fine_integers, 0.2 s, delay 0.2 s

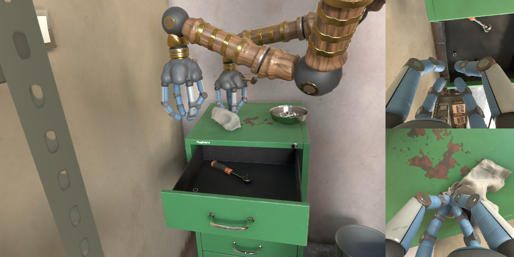R 814 36 889, 0 0 -100, 33 94 0, 6, tips 0 -12 178, 9 0 177, 1 13 178, -11 -1 177. L 631 314 994, 0 0 -100, 0 -100 0, 36, tips 0 28 179, 27 0 179, 0 -28 179, -28 0 179. Camera -195 620 1297, 86 -34 -38, -40 -91 -10
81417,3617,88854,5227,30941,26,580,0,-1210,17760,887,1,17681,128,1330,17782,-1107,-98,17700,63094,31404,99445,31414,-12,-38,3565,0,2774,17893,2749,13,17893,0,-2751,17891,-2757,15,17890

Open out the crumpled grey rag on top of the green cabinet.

81396,3637,88880,5228,30939,23,4087,0,-2910,17860,2957,-22,17876,13,3023,17833,-3107,2,17900,63090,31396,99450,31417,-13,-21,3604,0,2778,17892,2787,1,17909,3,-2790,17907,-2795,3,17905
